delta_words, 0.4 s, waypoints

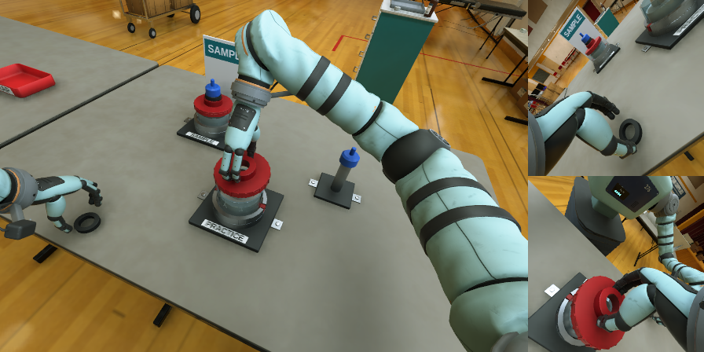R -7 318 334, 5 99 11, -43 12 -90, 44, tips 13 10 105, 18 67 105, 4 67 106. L -304 423 280, 0 100 0, -31 0 -95, 52, tips 13 -7 105, 18 -72 105, 4 -71 105. Base. Head -24 32. Camera 1260, 7 71 70, 99 -10 0

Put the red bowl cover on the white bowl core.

R down 6 tipaway 0 close 15t502526495i499484497m500491498 L right 0 tipaway 0 open 1t500500500i500500500m500500500 B500500500 E500500
